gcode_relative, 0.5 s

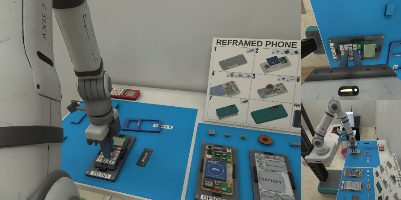R 412 115 37, -1 0 -100, 100 4 -1, 16. Camera 0 -168 518, 80 27 -54, 29 -96 -6

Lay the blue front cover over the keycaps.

G91 G1 X67.0 Y-15.1 Z22.8 A0.0 B-0.1 C1.8 S66.1
